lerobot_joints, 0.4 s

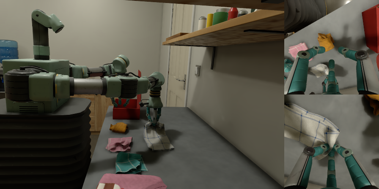R joints 88 -12 -88 49 -129 110 116, 558 120 78, 0 0 -100, 0 100 0, 1, tips 0 -14 147, 5 2 148, -5 2 148. L joints 89 49 -72 131 -126 129 131, 369 211 158, 0 0 -100, -8 100 0, 40, tips 0 28 147, 24 -14 147, -24 -14 147. Torso joints 301. Base. Camera 386 -898 443, 10 98 -20, 100 -9 4
{"right_j1.pos": 88.1, "right_j2.pos": -12.1, "right_j3.pos": -87.7, "right_j4.pos": 49.0, "right_j5.pos": -129.3, "right_j6.pos": 110.3, "right_j7.pos": 115.6, "right_grip.pos": 0, "right_thumb_x.pos": 0.0, "right_thumb_y.pos": -13.9, "right_thumb_z.pos": 147.2, "right_index_x.pos": 5.0, "right_index_y.pos": 1.9, "right_index_z.pos": 148.5, "right_middle_x.pos": -5.1, "right_middle_y.pos": 2.1, "right_middle_z.pos": 148.0, "left_j1.pos": 88.7, "left_j2.pos": 48.9, "left_j3.pos": -72.3, "left_j4.pos": 131.1, "left_j5.pos": -126.5, "left_j6.pos": 129.4, "left_j7.pos": 131.3, "left_grip.pos": 28, "left_thumb_x.pos": 0.0, "left_thumb_y.pos": 28.3, "left_thumb_z.pos": 146.6, "left_index_x.pos": 24.4, "left_index_y.pos": -14.0, "left_index_z.pos": 147.0, "left_middle_x.pos": -24.1, "left_middle_y.pos": -13.8, "left_middle_z.pos": 146.7, "t1.pos": 301.1, "forward.pos": 0.0, "left.pos": 0.0, "turn_left.pos": 0.0}

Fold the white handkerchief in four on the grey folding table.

{"right_j1.pos": 88.0, "right_j2.pos": -12.9, "right_j3.pos": -87.7, "right_j4.pos": 47.4, "right_j5.pos": -129.1, "right_j6.pos": 110.0, "right_j7.pos": 115.0, "right_grip.pos": 12, "right_thumb_x.pos": 0.0, "right_thumb_y.pos": 4.6, "right_thumb_z.pos": 137.3, "right_index_x.pos": -20.5, "right_index_y.pos": -11.4, "right_index_z.pos": 129.5, "right_middle_x.pos": 18.8, "right_middle_y.pos": -11.4, "right_middle_z.pos": 130.2, "left_j1.pos": 88.7, "left_j2.pos": 48.9, "left_j3.pos": -72.3, "left_j4.pos": 131.1, "left_j5.pos": -126.5, "left_j6.pos": 129.4, "left_j7.pos": 131.3, "left_grip.pos": 28, "left_thumb_x.pos": 0.0, "left_thumb_y.pos": 28.3, "left_thumb_z.pos": 146.5, "left_index_x.pos": 25.0, "left_index_y.pos": -14.1, "left_index_z.pos": 146.7, "left_middle_x.pos": -23.9, "left_middle_y.pos": -13.6, "left_middle_z.pos": 146.7, "t1.pos": 301.1, "forward.pos": -0.1, "left.pos": 0.2, "turn_left.pos": 0.0}
